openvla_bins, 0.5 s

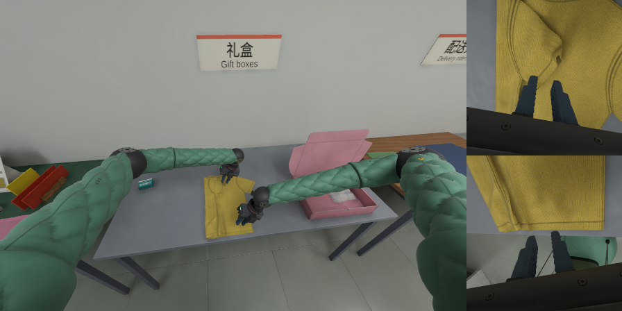R 37 329 764, -43 74 51, 89 26 37, 21. L -53 161 978, -34 76 55, 93 18 32, 21. Base. Camera 819, 0 -78 -63

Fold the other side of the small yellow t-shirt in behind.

192 96 158 132 145 108 60 111 167 71 132 147 105 59 128 128 128
